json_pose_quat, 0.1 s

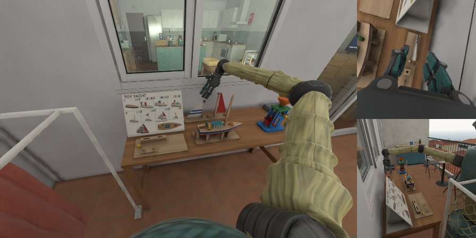R 806 -588 217, 14 45 -88, 95 -32 -1, 45. Camera 129 -39 619, 72 -35 -60, -43 -90 0
{"arm": {"position": [0.806, -0.588, 0.217], "rotation": [0.146, -0.789, -0.565, -0.193], "gripper": 0.045}}

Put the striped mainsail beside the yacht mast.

{"arm": {"position": [0.808, -0.588, 0.199], "rotation": [0.145, -0.775, -0.586, -0.187]}}
